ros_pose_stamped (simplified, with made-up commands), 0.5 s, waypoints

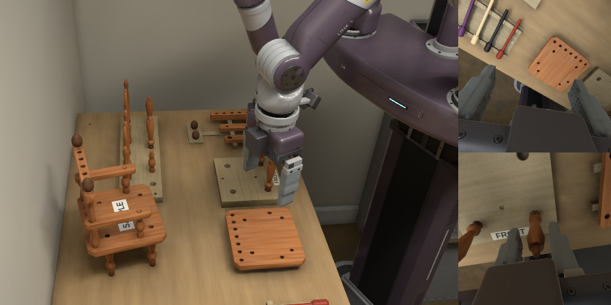R 255 -214 92, 0 0 -100, -41 -91 0, 36. L 495 106 308, 0 0 -100, 0 -100 0, 94. Base. Camera 970 667 925, -45 -65 -61, -84 53 6
right_pose: {position: {x: 0.2550, y: -0.2141, z: 0.0921}, orientation: {x: 0.978, y: -0.209, z: -0.002, w: 0.001}}
right_gripper: {position: 0.0357}
left_pose: {position: {x: 0.4946, y: 0.1060, z: 0.3081}, orientation: {x: -1.000, y: 0.000, z: 0.001, w: 0.000}}
left_gripper: {position: 0.0940}
base: {forward: 0.0000, left: 0.0000, turn_left: 0.000}

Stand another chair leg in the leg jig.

right_pose: {position: {x: 0.2657, y: -0.2249, z: 0.1504}, orientation: {x: 0.978, y: -0.209, z: -0.002, w: 0.000}}
right_gripper: {position: 0.0397}
left_pose: {position: {x: 0.4947, y: 0.1061, z: 0.3081}, orientation: {x: -1.000, y: 0.000, z: 0.000, w: 0.000}}
base: {forward: 0.0000, left: 0.0000, turn_left: 0.001}
